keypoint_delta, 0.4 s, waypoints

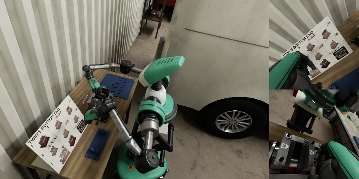R -186 935 1037, -1 100 -1, 81 0 -59, 8, tips 17 30 106, 18 64 107, 6 43 74, -10 40 66, -22 39 59. L -141 830 644, 0 100 -1, 97 0 -24, 22, tips 15 -21 124, 15 -73 125, 6 -43 74, -10 -40 66, -21 -39 60. Base. Camera 1112, 9 63 77, 99 -14 0

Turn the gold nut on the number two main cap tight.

R500501500498499505505499500t500501500i500500500m500500500r500500500l500500500 L501500501t500500500i500500500m500500499r500500500l500500500 B500500500
